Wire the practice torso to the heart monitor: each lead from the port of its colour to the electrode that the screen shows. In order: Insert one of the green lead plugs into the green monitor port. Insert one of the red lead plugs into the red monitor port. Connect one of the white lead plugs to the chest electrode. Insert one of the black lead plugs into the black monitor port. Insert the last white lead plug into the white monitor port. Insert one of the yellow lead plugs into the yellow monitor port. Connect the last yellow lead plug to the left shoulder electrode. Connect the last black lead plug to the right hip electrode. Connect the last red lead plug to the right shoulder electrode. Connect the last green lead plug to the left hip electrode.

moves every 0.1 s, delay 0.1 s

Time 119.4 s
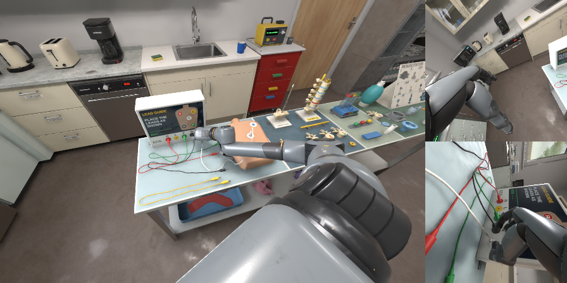C548 R484650396492571570401488501008t517528608i525562608m506544569r487542560e581589318 L371516283500600500558500419096t517513622i529394623m506393625r482393621e383524191 E464547

R507498477500518500500m500500505r500499504 L500500499
R507499476499518500500r500498504
R507499476499518500500t500501500
R508499475499519501500
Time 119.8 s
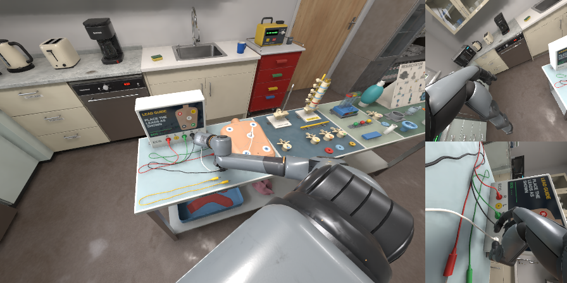C547 R488649386510572569405487527009t517528608i525564609m506543574r487540566e583598308 L371516283500600500558500419096t517513622i529394623m506393625r482393621e383524191 E464547

R508499474499519501500
R508499472499518501500
R508499472498518502500e495515481
R508499472498517502500
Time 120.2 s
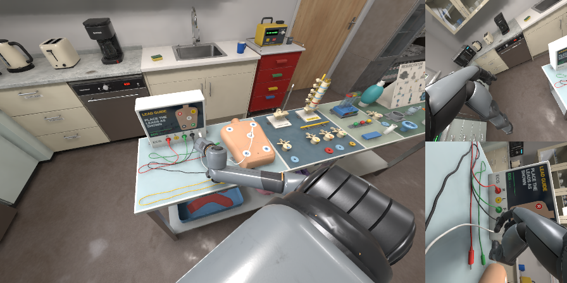C547 R492648375526574562416486552008t517529608i525564609m506543575r487540567e582606298 L371516283500600500558500419096t517513622i529394623m506393625r482393621e383524191 E464547

R508499473499517502500
R508500473499516501500
R508499472498516501500
R508499473498516501500
